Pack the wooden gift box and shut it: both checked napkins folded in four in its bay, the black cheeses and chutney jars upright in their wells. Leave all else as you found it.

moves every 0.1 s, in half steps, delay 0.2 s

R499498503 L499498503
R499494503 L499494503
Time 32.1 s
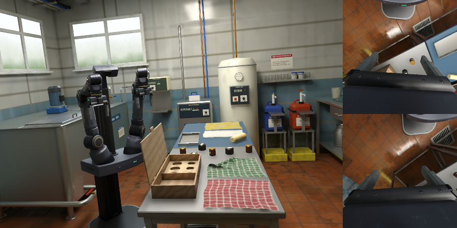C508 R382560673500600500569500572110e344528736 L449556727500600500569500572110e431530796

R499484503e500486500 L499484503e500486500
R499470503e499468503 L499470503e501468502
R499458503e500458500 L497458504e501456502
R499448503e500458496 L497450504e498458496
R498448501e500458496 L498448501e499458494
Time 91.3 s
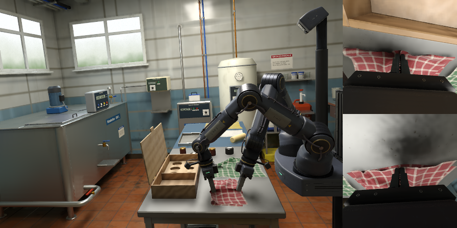C508 R565642555465594503491500400002e619522583 L538642558519598498509500600002e575531530

hold
hold
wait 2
R499500503
R493492504
R484490504
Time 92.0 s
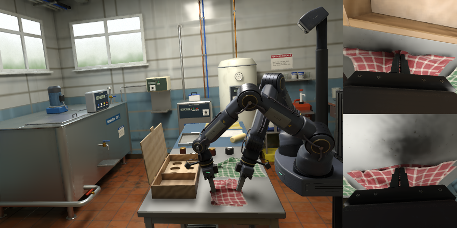C508 R565642555465594503491500400002e619522583 L538642558519598498509500600002e575531530

R481492503498500501513
R487496502
R496498500500500500500
R500498500
R503498501500500500515
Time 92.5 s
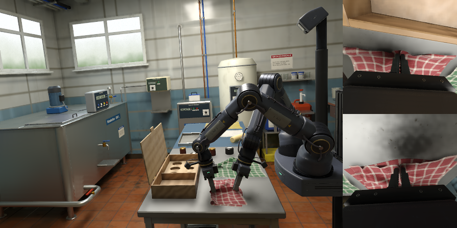C508 R562640555466594503491500400015e617522585 L538642558519598498509500600002e575531530

hold
R501498502
R501498502
R501496502
R505486502
R509478500
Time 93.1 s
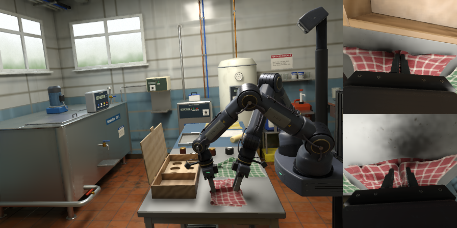C508 R562640556466594503491500400030e617522586 L538642558519598498509500600002e575531530

R517478498
R523486497
R518494500
hold
hold
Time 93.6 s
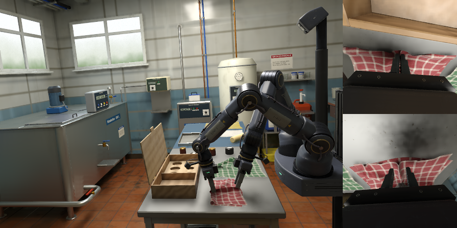C508 R565636555466594503491500400030e620519587 L538642558519598498509500600002e575531530

hold
hold
hold
R500500500
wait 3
R505510497501498511500
R509520495502496521500
R509522495502496517500
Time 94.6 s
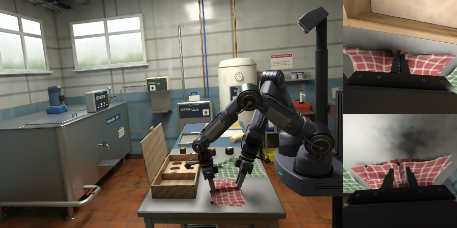C508 R565637555463593503492500400030e622519584 L538642558519598498509500600002e575531530

R502518499500496509500
R496520502500498504500
R498520501
hold
R503510501
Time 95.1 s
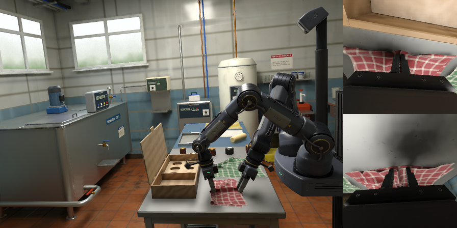C508 R566641554454589503494500400030e629524575 L538642558519598498509500600002e575531530

hold
hold
R503502501
R504492503
R504492503
hold
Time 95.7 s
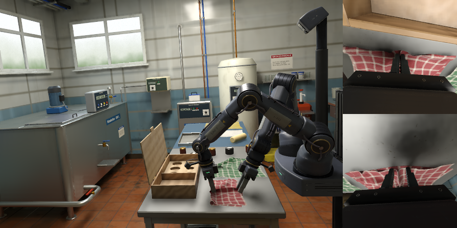C508 R566641554455589503494500400030e629523575 L538642558519598498509500600002e575531530

R504508500
R503516501
R501512502
R504512503500500500496
hold
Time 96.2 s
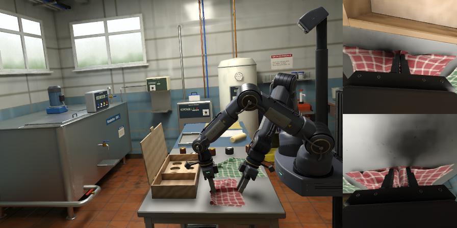C508 R566641554454589502494500400030e630524574 L538642558519598498509500600002e575531530

hold
hold
R502512504501500497496
hold
R502512504501500497496
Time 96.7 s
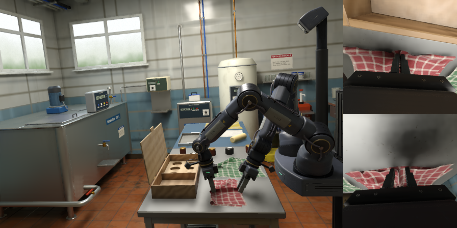C508 R566641554454589502494500400024e630524574 L538642558519598498509500600002e575531530

hold
R502512504500500500496
hold
R502512504501500497496
hold
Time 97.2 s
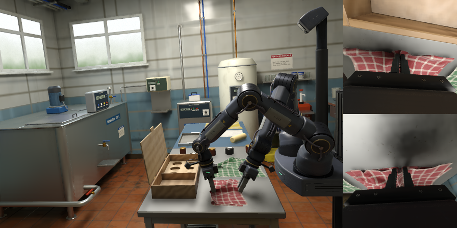C508 R566641554454589502494499400016e630524574 L538642558519598498509500600002e575531530

R502512504501500497497
hold
R502512504502500499497
hold
R502512504500500500497
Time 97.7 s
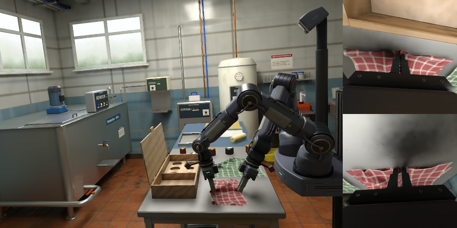C508 R566641554454589502494500400005e630524574 L538642558519598498509500600002e575531530

hold
hold
R503512505501500497500
hold
R503512505501500497506
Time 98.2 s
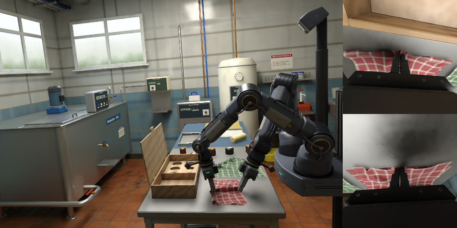C508 R566641554454589502494499400002e630524574 L538642558519598498509500600002e575531530

hold
hold
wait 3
R502494504501504484500 L504490498499502498500
R502474504500508469500 L504468498
R496450506496508462500 L500448500500504500500
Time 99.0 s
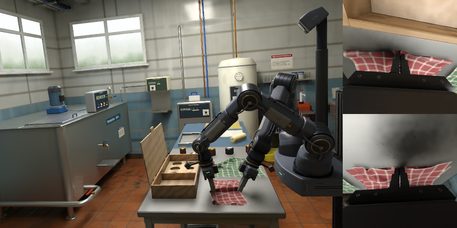C508 R566641554455589502494500400003e627523577 L538642558519598498509500600002e576531530

R498436510495504464500e427478609 L499438498500502500500
R495428512498488479500e458476591 L495430494500486500500
R488422515498472492500 L489422492500470500500
R483414520499466498500 L487414491500466500500
R480406526500464500500 L484408490500464500500
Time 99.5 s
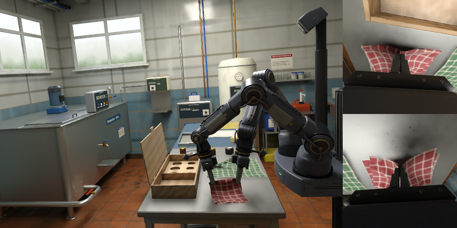C508 R565627556480598501496500400003e612515603 L536627556520598499504500600002e582523527

R478416527502464504500 L487416491501464502500
R478434527503464505500 L490432494502464504500
R477448525505464506500 L492444497503464505500
R478454527505464506500 L492452497504464507500
R478456527504464507500 L493454499504464507500
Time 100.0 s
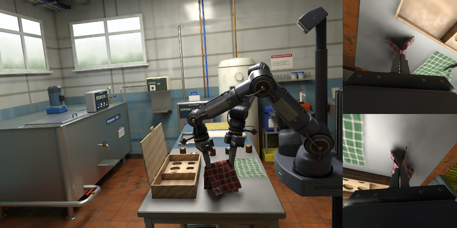C508 R559606562479598495529501404003e614509619 L532606554517598507471499596002e590516523

R476454528504464507500 L493454499504464507500e526480498
R471450531504462507500 L489452501504462507500e525482501
R467452532504464507500 L485456501504464507500e520488499
R459456534504464507500 L480460501504464507500e513492500
R455464532505464509500 L475466504504464507500e508494503
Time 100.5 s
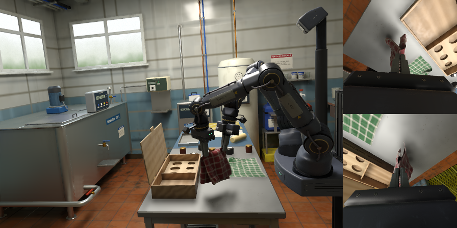C508 R551594569475596491559508420003e615508630 L530594554507599514441493580002e597511522

R447472529507464510500 L465472506507466510500e502496504
R437478530509466513500 L457478508509466513500
R425488529512468514500 L449484510512468514500
R413494528513468516500 L442488514513468516500
R406500527511470517500 L435496513511470517500
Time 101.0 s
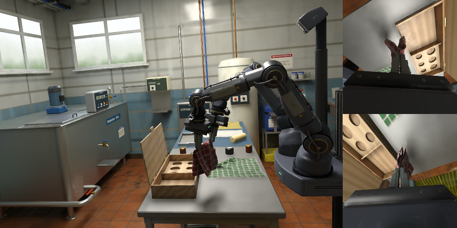C508 R536586577470595488580518443003e610511635 L520586555493598520420482557002e597510522

R402500527511470517500 L431500515511470517500
R398500529513470516500 L428500517513470516500
R400502528513470516500 L429502516513470516500
R414504526511472517500 L439504513510472515500
R429508520510474515500 L447508511510474515500
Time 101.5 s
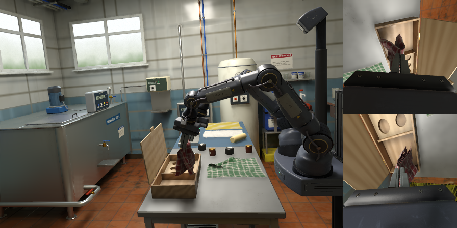C508 R510586585460591489589535470003e597523634 L501586559472593526411465530002e591514526

R439520517506484512500 L450522512506484512500
R442538514503496510500 L451538509505494509500
R447554511502500508500 L451552509502500508500
R457558508501500506500 L459556507501500506500
R477536507500500504500 L478536505500500504500
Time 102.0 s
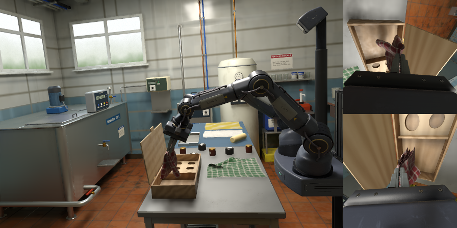C508 R491592589453587487588546486003e588535632 L486593561459587527412455514002e583521529

R495510503 L495510503
L504496500
hold
R503500501
hold
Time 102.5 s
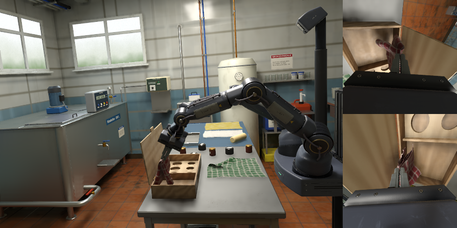C508 R486599590451586488587548486003e586538631 L482599562457586527413452514002e580524530

hold
hold
hold
hold
hold
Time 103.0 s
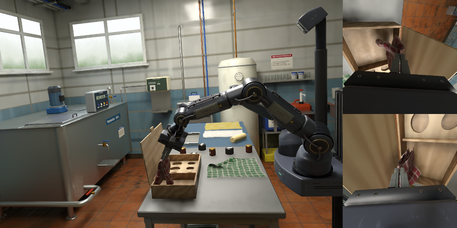C508 R486599590451586488587548486003e586538631 L482599562457586527413452514002e580524530

hold
hold
hold
hold
hold
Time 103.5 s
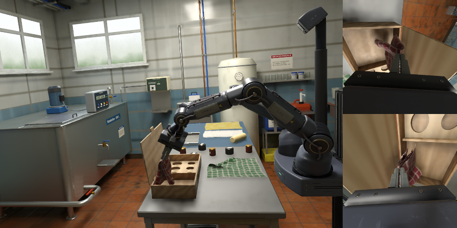C508 R486599590451586488587548486003e586538631 L482599562457586527413452514002e580524530

hold
hold
hold
hold
hold
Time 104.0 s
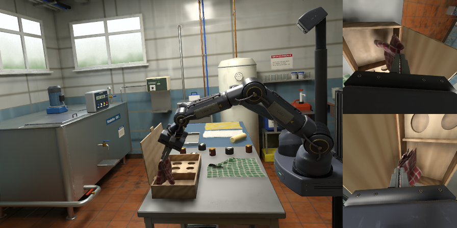C508 R486599590451586488587548486003e586538631 L482599562457586527413452514002e580524530

hold
hold
hold
R495526498501500502490 L495526498500500500490
R491552496500500500500 L489552496
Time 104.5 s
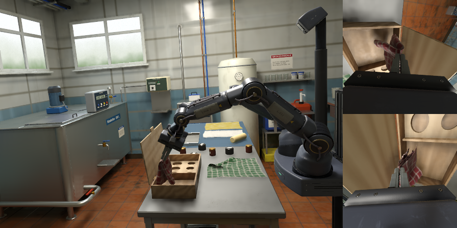C508 R486599590451586488587548486003e586538631 L482599562457586527413452514002e580524530

R504564494499500494500 L504566494500500496500
R523560493499500489500 L525560492499500489500e488518506
R546556493497500486500 L547556492497500486500e495508507
R559556493497500481500 L557554493495500482500
R561554492497500481500 L561554492496498479500
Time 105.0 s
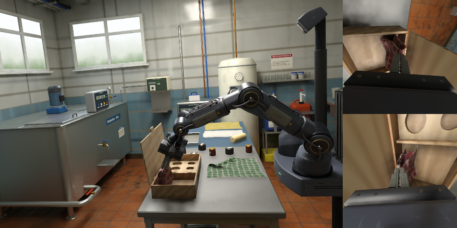C508 R489615588457589487590541486002e583543631 L485615560463589526410459515002e577529530

R563558491497500481500 L562556489496500479500
R561556492497500481500 L560554490497500481500
R559552493496498479500 L558552491497500481500
R548542493495498482500 L548544493496500484500
R538534494497500486500 L538536494497500486500
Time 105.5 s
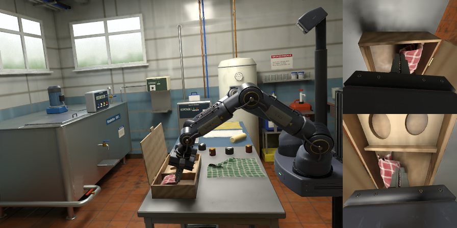C508 R503628586471595485595527485002e583544633 L499628558478595524405474515002e576530529

R531530495499500489500 L529528496498500487500
R525526496500500491510 L525524496499500489510
R515512499499500494507 L515512499500500496508
R507500501499500498516 L506500499499500498516
R503494501 L503492501
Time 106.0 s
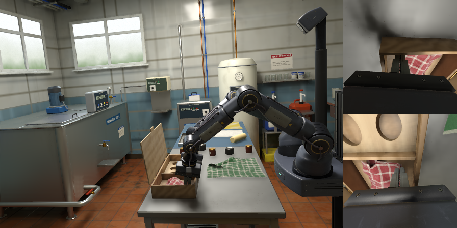C508 R512637585482597483598516484004e582546634 L507637557489597522402485516002e575532529

R503494501500500500500
hold
R500496500
hold
hold
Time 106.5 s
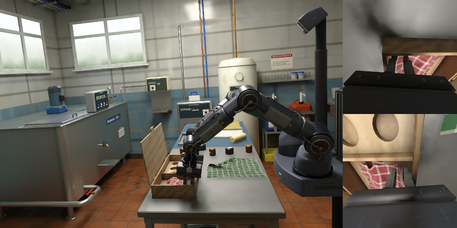C508 R512636585482597483598515484018e582546634 L508636557489597522402486516018e575532530

hold
hold
R501466502500500496500 L500464500498500496500
R501432502497500490500e504492507 L500432500498500492500
R508410503498500487500e506486508 L505410497498500487500
R517410507497500486500e507484505 L516410496498500483500
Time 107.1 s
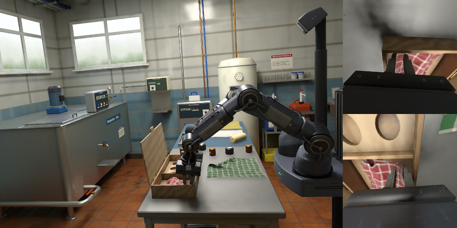C508 R511629585486597482598512484018e582545635 L507629557492597521402488516018e577529530

R531420518497502486500e516472514 L532418506497500486500
R545440531499506485503 L548438519498500487503
R551470544502518490500 L557470532
R551500548504528494500 L560500539501500497504
R560516557506534495500 L570516550
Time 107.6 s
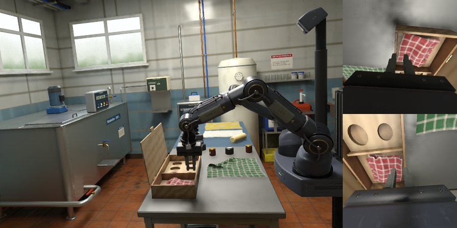C508 R520612591496598482598500478018e588536640 L516612559503598520401500516020e584521531

R566520563506534495500 L577520555
R571522569506534495500 L584522559
R573522568506534495504 L586522559500500500503e528476528
R573522568507534496500 L586522559
R573522568507532496500 L584520560502500499500
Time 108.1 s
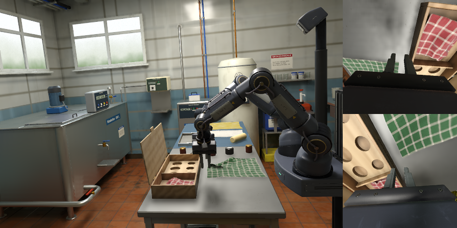C508 R539618609496599489584498446025e599524650 L538618576503598520401500516025e592514535

R572522567506532495500 L583520557
R572520567506534495503 L583522557502500499504
R573522568506534495500 L586522559
R572522567506532495500 L584522559
R572522567506532495500 L584522559
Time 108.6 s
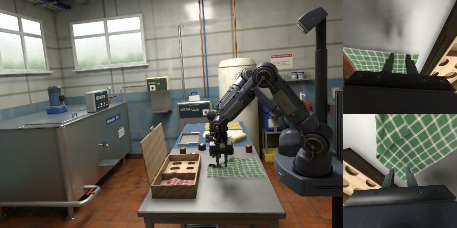C508 R556624626497600495566498425028e611515656 L558624590503598521401500516029e598510543

R567518562506530495500 L576520553
R544512538505520497500 L550512533
R518504513504508498503
hold
hold
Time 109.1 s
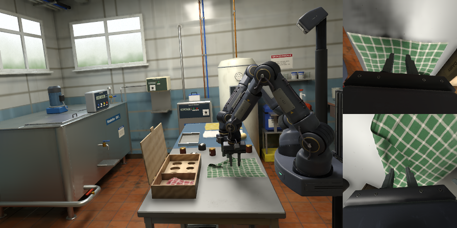C508 R569628638500600500549500413028e618512659 L573628601503598521401500516029e602509551

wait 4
R501498497 L501498497
hold
hold
hold
R504532498 L502532499
R503562496 L504560498
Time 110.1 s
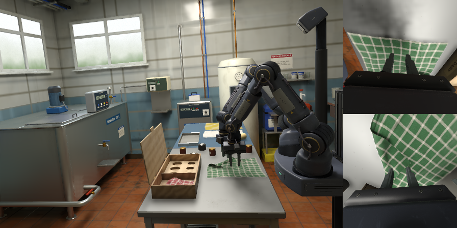C508 R568628638500600500549500413031e618512658 L573628601504598521401500516029e602509551

R503566496 L504564498
R502548499 L502544499
R504534498 L504532498
R504526498 L502524499
R502514499 L502514499
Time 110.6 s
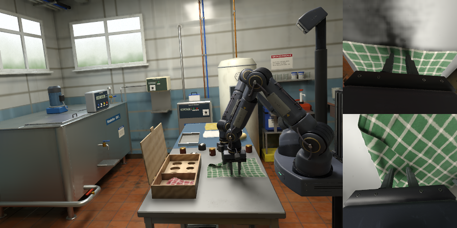C508 R569642638500600500549500413031e608518657 L573641601504598521401500516029e594516556

R502510499500500500497
hold
R502510499500500500496
hold
R503510501500500500496
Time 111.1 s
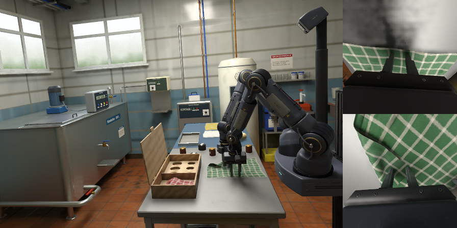C508 R569642638500600500549500413027e607519657 L573642601503598521401500516029e594517556

hold
R503510501500500500496
hold
R503510501502500499496
hold
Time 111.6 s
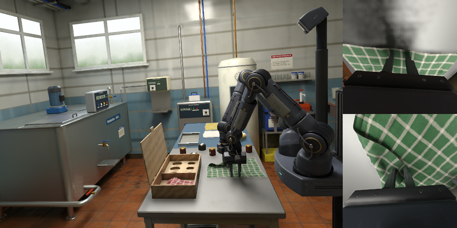C508 R569642637500600499549500413020e607519657 L573642601503598521401500516029e594517556

R503510501500500500496
hold
R503510501500500500497
hold
R503510501502500499497
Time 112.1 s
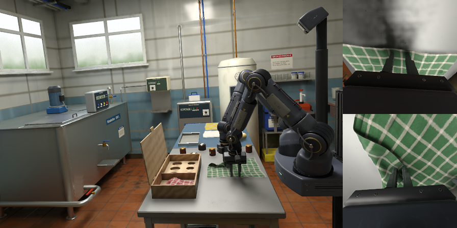C508 R569642637500600499549500413010e607519657 L573642601503598521401500516029e594517556

hold
R503510501500500500497
hold
hold
hold
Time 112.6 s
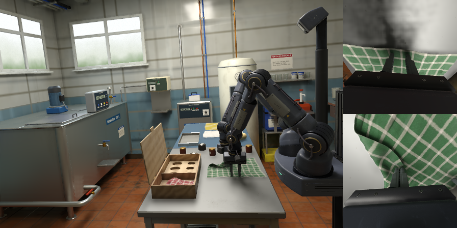C508 R568642637500600499549500413001e607519657 L573642601503598521401500516029e594517556

hold
R501480506502500499506
R497452515
R487440527
R481446537
R473460548
R469472554
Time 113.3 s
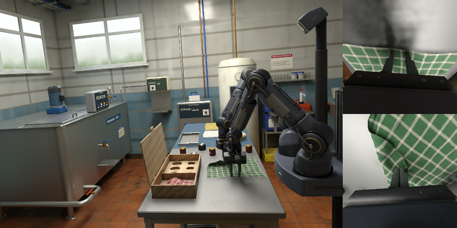C508 R566633642500600500549500413002e614515660 L573642601503598521401500516029e594517556

R469492554500494500500
R469510549500490500500
R469522549500488500500
R473524543501488502500
R476528537501490502500
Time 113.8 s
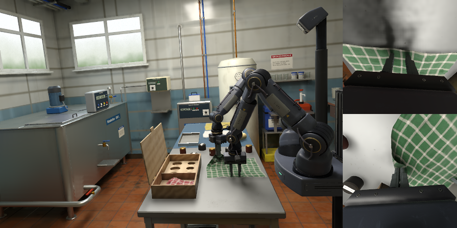C508 R558631656500600500553499415002e613519667 L573642601503598521401500516029e594517556

R482526527
R488528520500498500500
R491526513
R495518507
hold
